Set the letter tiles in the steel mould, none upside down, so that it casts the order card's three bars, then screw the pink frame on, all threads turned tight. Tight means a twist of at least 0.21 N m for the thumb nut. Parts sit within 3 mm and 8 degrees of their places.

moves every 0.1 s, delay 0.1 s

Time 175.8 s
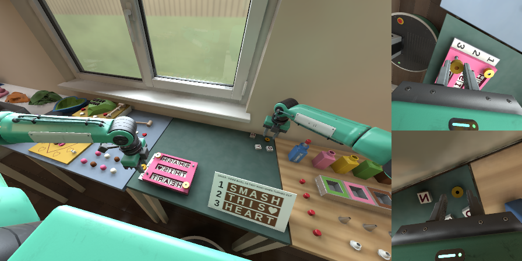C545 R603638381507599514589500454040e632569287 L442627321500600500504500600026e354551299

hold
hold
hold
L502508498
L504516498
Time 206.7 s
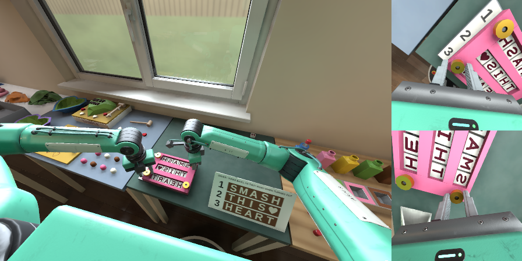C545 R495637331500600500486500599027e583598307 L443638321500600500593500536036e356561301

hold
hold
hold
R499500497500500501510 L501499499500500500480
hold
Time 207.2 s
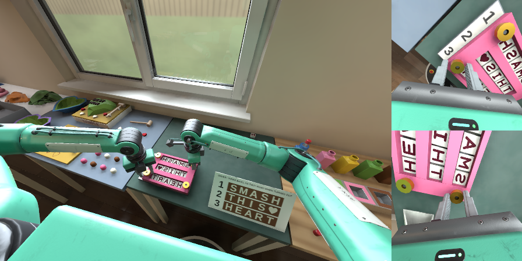C545 R495637331500600500488500599028e583599307 L444638321500600500593500538036e356561301

L500499499
hold
R501500499500496500500 L499499499500504500500
R501499499500476500500 L499499499500524500500e500497501
R501499499500454500500 L499499499500545501500
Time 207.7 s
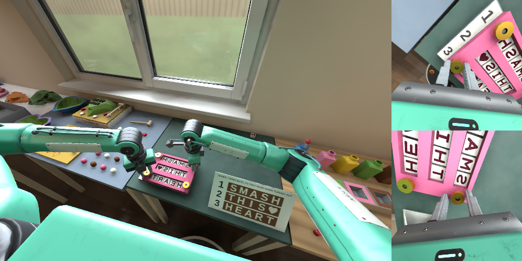C545 R494637331500600500482500598037e583599307 L444638321500600500594500533026e356561301

R500498500500443500500 L499499499500557501500
R500499500500441500500e501491504 L499499499501559501500e501496502
R500498499500440501500e503486505 L500499499501559501500
R501499498499440501500 L500499499501560501500
R501498499500440500500 L500499499501560502500
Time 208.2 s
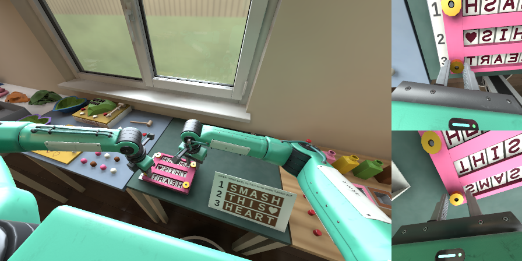C545 R494637331500600500407500536037e585592310 L444638321501600500579499438026e356559301

R501499499500440500500 L500499499501559502500e501497503
R501499499500440501500 L500499498501559501500
R501499499499441501500 L500499498501559501500
R500499499500441501500 L500499498501559501500e502496502
R500498499500440501500 L500499498501559501500
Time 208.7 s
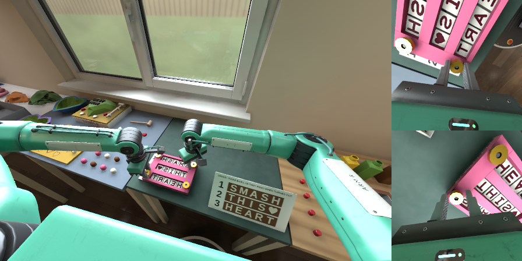C545 R495637331500600500423500436037e586584311 L444638321500600500484500401026e356558301

R501498499500440500500 L500499498501559501500
R500499499500440500500 L500499498501559501500e502497502
R500499499500440500500 L500499498500559501500
R500499498500440501500 L500499498500560501500
R501499499500441501500 L500499498500560501500e503496503
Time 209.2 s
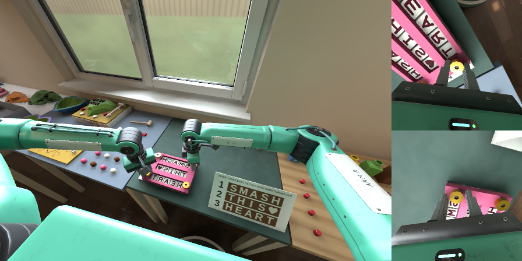C545 R494637331500600500520500402037e586578313 L444638321500600500406500465026e357556302

R501499499500441500500 L500499498500559501500
R500499499500440500500 L500499498501559501500
R500499499499440500500 L500499498501559501500e501495502
R501498499499440500500 L499499498500560501500
R501499499500444500500 L500499499500556501500
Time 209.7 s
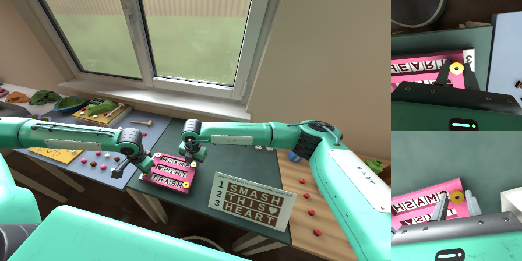C545 R494637331500600500595500470037e586573314 L444638321500600500423500564027e357555303

R501500499500464501500 L501499499501536501500
R501499499500486500500 L501499499501516500500
R501499499500498500500 L501499499500504500500
hold
R500499499500500500480 L501499499500500500510
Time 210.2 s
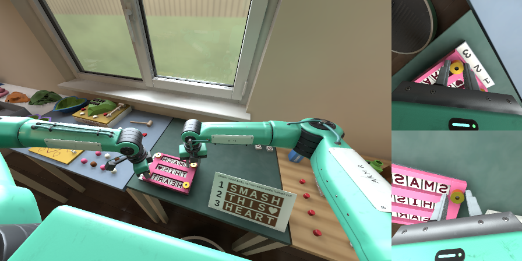C545 R495637331500600500599500513037e586572314 L444638321500600500457500590027e357554303

hold
hold
hold
R499499499500504501500 L500498498
R499499499500524501500 L500492498
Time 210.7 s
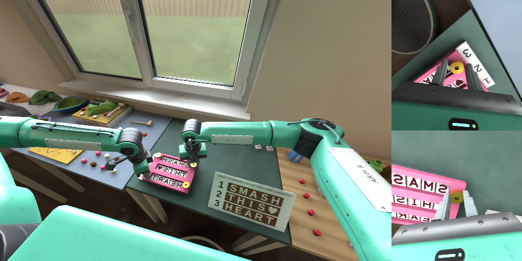C545 R495637331500600500599500513027e586572314 L444638321500600500457500590037e357554303

R499499499501546500500 L499483500500499500503
R499499499501558500500 L491475505500494500500
R499499499501560500500 L481469510500488500500
R499499499501561500500 L468467517500483500500
R499499498501561500500 L458466523500481500500
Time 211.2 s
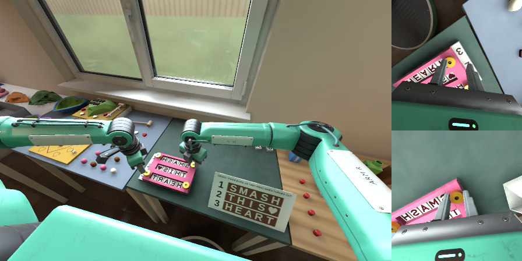C545 R495637331500600500575500434027e586574314 L438628324500600500447500585040e353553296

R500499498500561500500 L453467526500481500500
R500499498500560501500 L451468526500481501500
R500499498501561500500e499513498 L451469527500481501500
R500499498501561500500 L453470527500481501500
R500499498500561500500 L459474523500483501500
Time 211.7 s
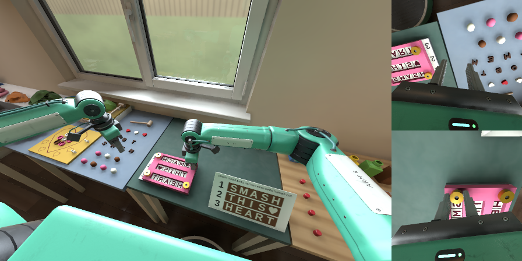C545 R495637331500600500477500403027e586579313 L414611338501600500422500562040e344558277

R500499498500560500500 L467479518500486501500
R500499498501560500500 L479486511500488500500
R500500498501561500500 L488491506501491500500
R500500498500561500500 L495496502501495501500
R500500497500561500500 L498498500
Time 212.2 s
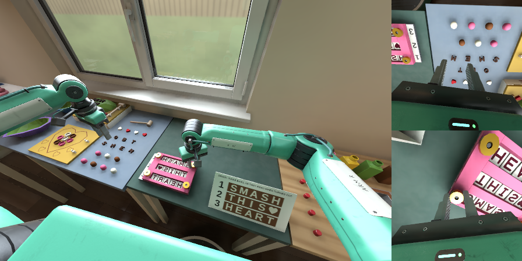C545 R495637331500600500404500473027e587584311 L401603346501600500410501543040e343559273

R500500497500560499500e495518496
R499500497500560499500
R499500497500560500500
R499500497500561500500
R499500497500561500500
